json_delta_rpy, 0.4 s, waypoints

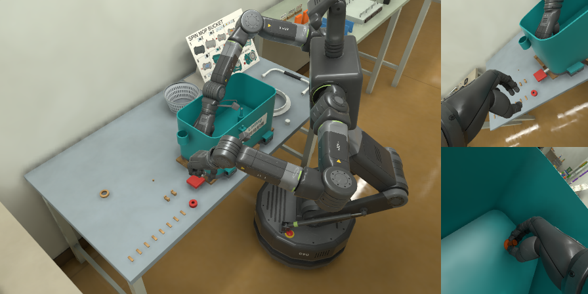R 483 180 792, -1 0 -100, 29 96 0, 7, tips 16 36 124, 24 59 125, 7 56 125, -10 43 56, -22 42 51. L 433 449 925, 0 0 -100, -85 53 0, 22, tips 15 -28 124, 23 -65 125, 6 -66 125, -10 -40 66, -22 -40 59. Base. Camera 260 1221 1848, 11 -70 -71, -99 -16 0

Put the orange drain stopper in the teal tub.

{"right": {"position": {"x": -0.9, "y": -1.6, "z": 0.1}, "rotation": {"roll": 0.1, "pitch": 0.0, "yaw": 0.1}, "grip": 0.12, "thumb": {"thumb_x": -0.3, "thumb_y": -1.7, "thumb_z": 0.1}, "index": {"index_x": 0.7, "index_y": 2.2, "index_z": 0.2}, "middle": {"middle_x": -0.8, "middle_y": 2.5, "middle_z": 0.4}, "ring": {"ring_x": -0.2, "ring_y": -0.2, "ring_z": -0.1}, "little": {"little_x": 0.4, "little_y": 0.0, "little_z": -0.1}}, "left": {"position": {"x": -0.1, "y": 0.2, "z": -0.9}, "rotation": {"roll": 0.2, "pitch": 0.3, "yaw": 0.8}, "grip": 0.22, "thumb": {"thumb_x": -0.7, "thumb_y": -0.3, "thumb_z": 0.0}, "index": {"index_x": -0.6, "index_y": 0.5, "index_z": -0.1}, "middle": {"middle_x": 0.0, "middle_y": -0.1, "middle_z": 0.0}, "ring": {"ring_x": -0.1, "ring_y": 0.6, "ring_z": -0.4}, "little": {"little_x": 0.3, "little_y": 0.1, "little_z": -0.6}}, "base": {"forward": -0.2, "left": -0.2, "turn_left": 0.0}}
